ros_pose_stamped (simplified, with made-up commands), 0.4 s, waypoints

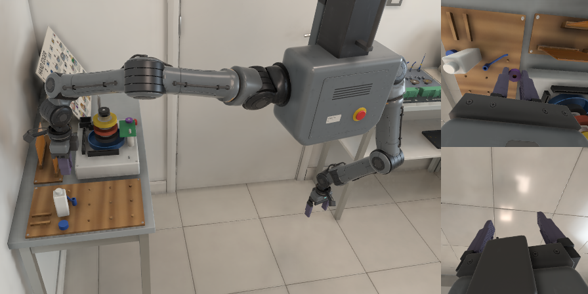R 170 -270 378, 0 0 -100, 11 -99 0, 94. L 198 790 895, 1 0 -100, 96 -28 0, 26. Base. Camera -875 790 1777, 71 -35 -61, -39 -92 8
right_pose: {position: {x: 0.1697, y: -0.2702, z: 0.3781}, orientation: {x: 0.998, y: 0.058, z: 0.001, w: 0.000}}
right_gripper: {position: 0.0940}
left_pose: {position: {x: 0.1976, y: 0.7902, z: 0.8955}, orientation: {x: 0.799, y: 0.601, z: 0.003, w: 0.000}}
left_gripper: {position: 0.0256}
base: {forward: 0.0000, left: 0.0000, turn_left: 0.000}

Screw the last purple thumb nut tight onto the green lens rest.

right_pose: {position: {x: 0.1698, y: -0.2705, z: 0.3783}, orientation: {x: 0.998, y: 0.058, z: 0.001, w: 0.001}}
left_pose: {position: {x: 0.2260, y: 0.7287, z: 0.9116}, orientation: {x: 0.510, y: 0.860, z: 0.001, w: 0.002}}
left_gripper: {position: 0.0004}
base: {forward: 0.0001, left: 0.0000, turn_left: 0.000}
